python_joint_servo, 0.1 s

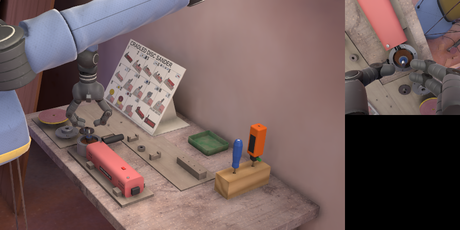R joints 105 13 -119 128 -62 -3 60, 510 22 121, 0 -1 -100, -77 64 -1, 29, tips 0 -26 159, 15 25 160, -15 25 160. Torso joints 780. Base. Camera -508 -1361 1026, 65 62 -45, 71 -71 5
arm.servo_j([1.838, 0.231, -2.074, 2.231, -1.077, -0.051, 1.042])
arm.gripper.move(0.029)
arm.move_thumb(0.000, -0.026, 0.159)
arm.move_index(0.015, 0.025, 0.160)
arm.move_middle(-0.015, 0.025, 0.160)
torso.move(0.780)
base.move(0.000, 0.000, 0.000)

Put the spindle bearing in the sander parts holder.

arm.servo_j([1.837, 0.230, -2.075, 2.230, -1.078, -0.051, 1.041])
arm.move_thumb(0.000, -0.027, 0.158)
